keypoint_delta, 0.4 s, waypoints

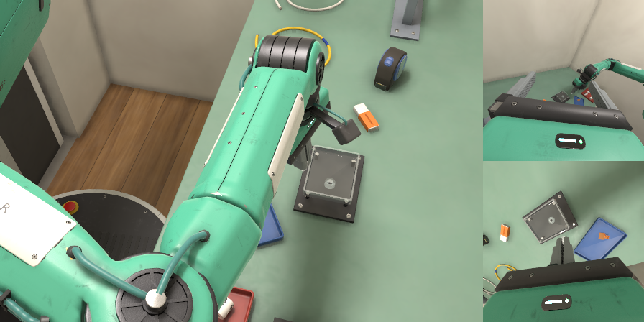R 81 681 518, 15 99 5, -56 13 -82, 2. L 101 400 910, 40 7 -91, -90 -18 -40, 110. Camera 1602, -1 80 60, 100 2 0

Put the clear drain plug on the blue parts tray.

R395527474552481508552488523 L500500500501500500501500501
